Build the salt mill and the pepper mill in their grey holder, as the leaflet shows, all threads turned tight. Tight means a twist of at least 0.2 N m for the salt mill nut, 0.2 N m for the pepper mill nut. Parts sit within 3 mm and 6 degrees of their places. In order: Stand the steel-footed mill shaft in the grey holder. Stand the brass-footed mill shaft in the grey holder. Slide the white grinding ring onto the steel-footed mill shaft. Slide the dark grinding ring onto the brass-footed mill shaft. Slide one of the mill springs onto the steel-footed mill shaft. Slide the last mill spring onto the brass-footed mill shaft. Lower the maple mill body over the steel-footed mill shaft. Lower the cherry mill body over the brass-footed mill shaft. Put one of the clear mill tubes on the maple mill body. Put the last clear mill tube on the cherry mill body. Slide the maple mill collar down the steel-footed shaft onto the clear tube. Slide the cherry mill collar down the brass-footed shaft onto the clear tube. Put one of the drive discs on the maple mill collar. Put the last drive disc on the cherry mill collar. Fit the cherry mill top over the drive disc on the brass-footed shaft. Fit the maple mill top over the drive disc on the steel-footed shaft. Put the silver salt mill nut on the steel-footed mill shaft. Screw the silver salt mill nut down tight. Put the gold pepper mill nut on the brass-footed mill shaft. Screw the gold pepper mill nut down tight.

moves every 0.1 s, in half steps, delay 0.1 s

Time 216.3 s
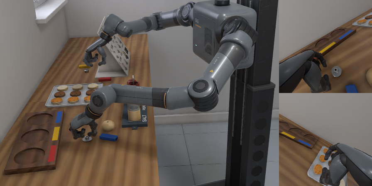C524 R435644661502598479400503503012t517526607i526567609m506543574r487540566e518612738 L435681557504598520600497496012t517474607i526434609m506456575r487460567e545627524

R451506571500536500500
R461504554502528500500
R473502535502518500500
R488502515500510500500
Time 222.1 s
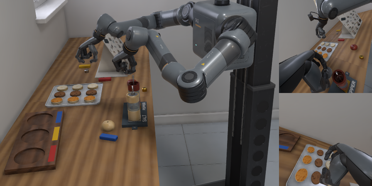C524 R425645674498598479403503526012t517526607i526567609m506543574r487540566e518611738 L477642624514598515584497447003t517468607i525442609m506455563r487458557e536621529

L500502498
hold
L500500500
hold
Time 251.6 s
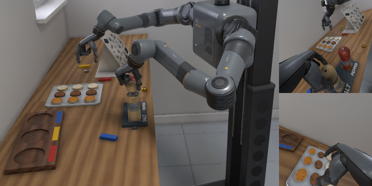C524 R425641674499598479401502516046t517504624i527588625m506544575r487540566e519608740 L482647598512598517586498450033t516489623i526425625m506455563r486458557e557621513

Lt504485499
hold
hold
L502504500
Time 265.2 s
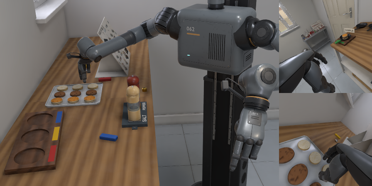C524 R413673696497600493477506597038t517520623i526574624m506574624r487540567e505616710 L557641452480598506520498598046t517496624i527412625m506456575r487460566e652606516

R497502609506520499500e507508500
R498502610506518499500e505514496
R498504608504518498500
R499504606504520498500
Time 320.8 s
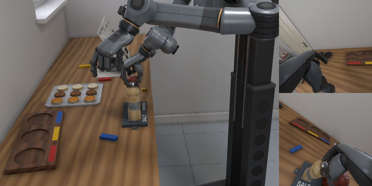C524 R483645599500600500401500516017t517530623i525565625m506562624r486543557e522612683 L470597513488598517577498564046t517496624i527412625m506456575r487460566e584562503

R502498500500496500500t499500500i500499500m500499500
R500498502500484500500t500499500i500501500m500501500
R500498502500468500500t500499500i500502500m500502500
R498500502500444500500t500499500i500502500m500502500e474476557
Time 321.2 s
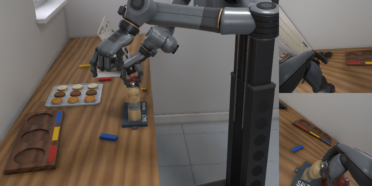C524 R483644599500600500400500503022t517527624i525567625m506564625r486543557e520611687 L470597513488598517577498564046t517496624i527412625m506456575r487460566e584562503

R496500502500416500500t500498500i500502500m500503500
R496500502500400500500t500496499i500503499m500504499
R496500502500394500500m500503499e457434583
R498500500500392500500t500499500i500502500m500502500r500499502
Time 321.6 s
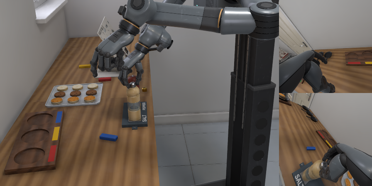C524 R483645599500600501421500438028t517524623i526569625m506568624r486543557e512600704 L470597513488598517577499564046t517496624i527412625m506456575r487460566e584562503

R498500498498392498500i500501500r500499505
R498500498498394498500i500499500r500499505e437400527
R498498500500402498500r500499506
R496498500500406498500r500499505
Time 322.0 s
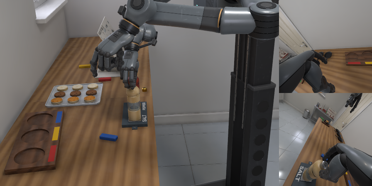C524 R483645600499600501486501401029t517524623i526570625m506569624r487541562e499580710 L470597513488598517577499564046t517496624i527412625m506456575r487460566e584562503

R496498500500410498500r500499504e447424459
R496498498500414498500
R500498498500418498500
R502496498500424496500
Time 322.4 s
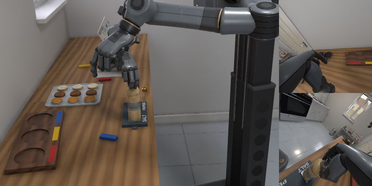C524 R481645599499600500547501412029t517524623i526570625m506569624r487540566e491570700 L470597513488598517577498564046t517496624i527412625m506456575r487460566e584562503

R502496498500440496500
R502496498500460498500
R500500500500478500500
R500500502
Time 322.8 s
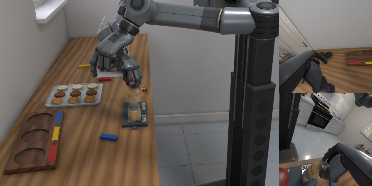C524 R482644599500600500573500432028t517524623i526569625m506569624r487540566e489571693 L470597513488598517577498564046t517496624i527412625m506456575r487460566e584562503

hold
hold
R502500500500502500500i500499500m500499500
R502500498500504500500t500504500i500495500m500495500
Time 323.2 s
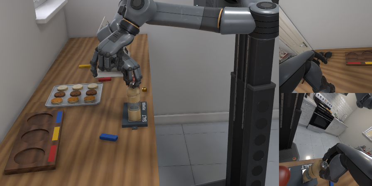C524 R482644599500600500573500432028t517524623i526569625m506568624r487540566e489571693 L470597513488598517577498564046t517496624i527412625m506456575r487460566e584562503

R502500500500508500500
R502500502500512500500t500504500i499495500m500495500
R500500502500524500500t500504500i500500499m500496500
R498502502500542500500t501506499i500496499m500497499
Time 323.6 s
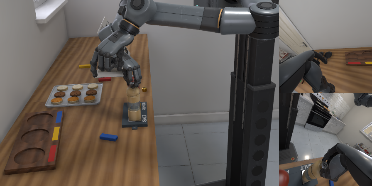C524 R482644599500600500566500425021t516527624i525566625m506563625r487540566e490571696 L470597513488598517577498564046t517496624i527412625m506456575r487460566e584562503

R498502502502564502500t502519494i499489497m500492496r500500498
R500502502502580502500t504529488i499483494m500487493r500500497e520506556
R502502502500588500500t505532486i498481493m500486493e534534557
R502500502498590500500r500500497
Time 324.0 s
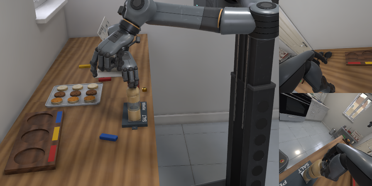C524 R482645599500600501517501401016t516531623i525565624m506561623r487540564e494573706 L470597513488598517577498564046t517496624i527412625m506456575r487460566e584562503

R502498500498592502500t506531486i498480493m500485493r500500497
R502498500498598502500
R502498498498606502500t506531487r500500497
R502498498500608502500t506529488m500486494
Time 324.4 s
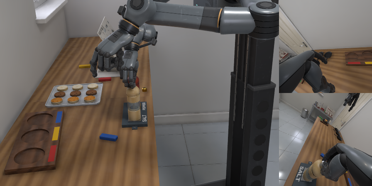C524 R483645600501600500448500414016t516531623i525565625m506561624r487540560e506590710 L469597513488598517577498564046t517496624i527412625m506456575r487460566e584562503

R502498498500608502500t505528488i498481493m500487494r500501497
R502498500500606502500t505527489i498482494m500488494
R502498500500600500500t505526490m500489495
R502498498502584500500t505525490i499483494r500501499
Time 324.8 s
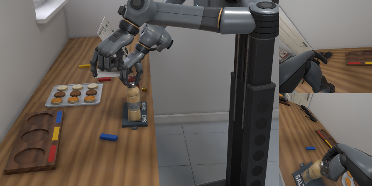C524 R483645599500600499403500475016t516531623i525565625m506561624r487541558e517607696 L470597513488598517577498564046t517496624i527412625m506456575r487460566e584562503

R502498500502566502500t505524491i499483495e519526432
R502498500502546502500t504524491m500490495r500501499
R500498500502526500500m500490496r500501499
Rt503521493i499484495m500491497
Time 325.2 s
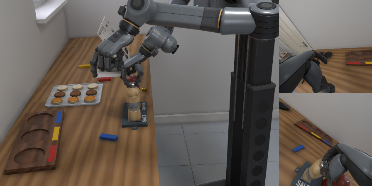C524 R483645599500600500401500510016t517531623i525565625m506561624r486542556e520611685 L470597513488598517577498564046t517496624i527412625m506456575r487460566e584562503

R500498502500504500500t503515495i499488496m500494497
Rt503515496m500495498
Rt503515496
Rt503517495
Rt503518494i499488496m500495498
R502498498
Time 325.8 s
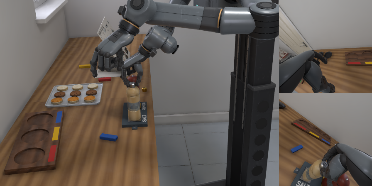C524 R483645599500600500401500512017t517529623i525565625m506560624r486543556e521611685 L470597513488598517577498564046t517496624i527412625m506456575r487460566e584562503

Rt503520494i499487496m500494498
Rt503520493i499486496m500494497
Rt503521493
Rt503520493
Rt502516495i499488497m500495498
R500498502500496500500t501506499i500496499m500498500
R500498502500492500500t500499500i500501500m500501500
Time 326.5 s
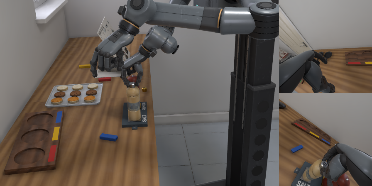C524 R483645599500600500401500512017t517530623i525566625m506560624r486543556e521611685 L470597513488598517577498564046t517496624i527412625m506456575r487460566e584562503

R500498502500478500500t500499500m500501500
R500498502500460500500t500498500i500501500m500502500
R498500500500432500500t500498500i500502500m500503500
R498500500500408500500t500497500i500503500m500504500e461452585
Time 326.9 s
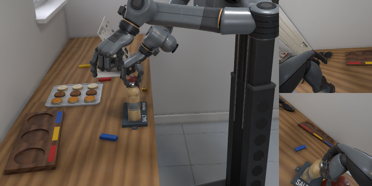C524 R483644599500600500401500488021t517528623i525568626m506562624r486543556e518608694 L470597513488598517577498564046t517496624i527412625m506456575r487460566e584562503

R498500502500396500500m500504500
R498500502500392498500
R500500500500392498500i500500499m500502500r500499502e446414556
R500498498498394498500i500499499m500502500r500499505
